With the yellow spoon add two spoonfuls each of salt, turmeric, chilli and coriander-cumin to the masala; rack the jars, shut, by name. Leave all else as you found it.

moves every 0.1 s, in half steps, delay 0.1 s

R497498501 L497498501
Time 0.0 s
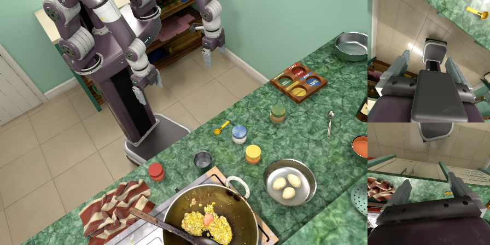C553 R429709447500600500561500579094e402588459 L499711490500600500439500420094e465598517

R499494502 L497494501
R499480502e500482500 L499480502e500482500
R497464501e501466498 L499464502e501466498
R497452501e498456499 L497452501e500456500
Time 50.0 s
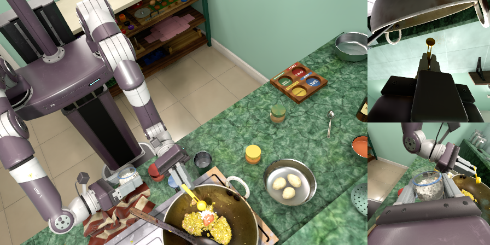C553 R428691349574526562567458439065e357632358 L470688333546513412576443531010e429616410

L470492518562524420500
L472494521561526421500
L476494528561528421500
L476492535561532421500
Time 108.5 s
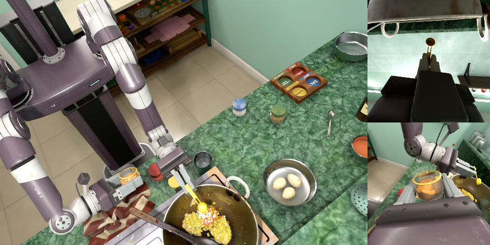C553 R428691348574526562567458439063e357634358 L473690331548506412586476545010e430625409

hold
hold
hold
hold
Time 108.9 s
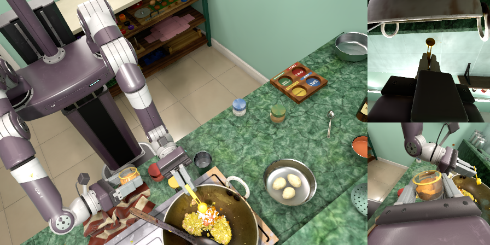C553 R428691348574526562567458439063e357634358 L473690331548506412586476545010e430625409

hold
hold
hold
L487492507522506471500
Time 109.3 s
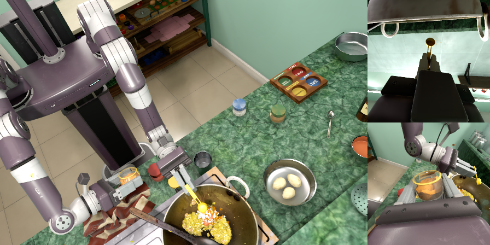C553 R428691348574526562567458439063e357634358 L473690331548506412586476545010e430625409

L475486509548512442500
L470484513557516429500
L469488515560518423500
L470492518560522419500
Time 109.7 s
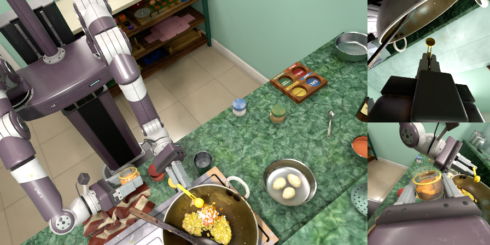C553 R428691348574526563567458439063e357634358 L467688334544519412563424515010e427614411

L474492522560526419500
L478492529561530421500
L476492535560532423500
L475486546559536425500
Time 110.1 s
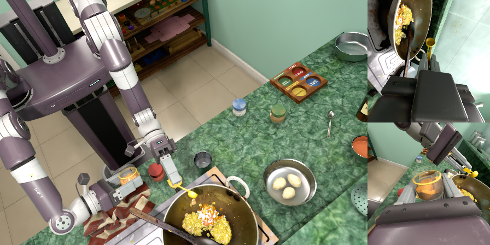C553 R428691348574526563567458439063e357634358 L462687339541534415507406466010e424604415

L475480555561540426500
L473472563561544429500
L474466570562546431500
L472460573560550435500
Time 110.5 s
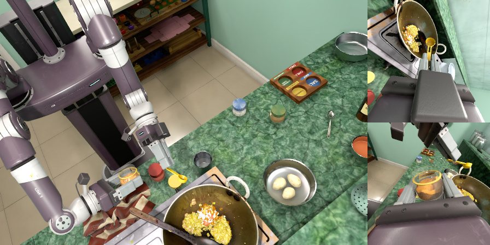C553 R428691348574526563567458439063e357634358 L456681353537551423447443437010e420589425

L467456573562554440500
L448452563564560453500
L425452550565560472500
L405460528560550494500
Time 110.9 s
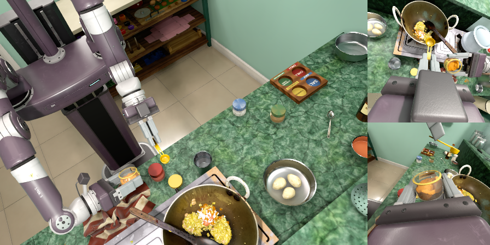C553 R428691349574526563567458439063e357634358 L444671366527574438411495455010e411572439

L392468505556538510500
L397480489551528514500
L409490483547522514500
L450504480535514510500
